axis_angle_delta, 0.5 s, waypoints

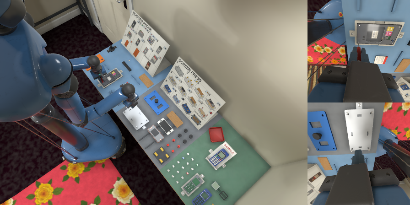R 367 -270 137, 0 0 -100, -99 -15 1, 0. L 321 43 96, 0 -1 -100, 99 -15 0, 13. Base. Camera 151 -775 1407, 25 31 -92, 79 -62 0

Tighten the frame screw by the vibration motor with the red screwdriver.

right position: 0.0 0.0 0.1; rotation: 0.10 -0.04 -0.99 0.9; gripper: 0.0
left position: 0.0 0.1 -0.2; rotation: 0.03 0.01 -1.00 5.9; gripper: 0.0
base: 0.0 0.0 0.0
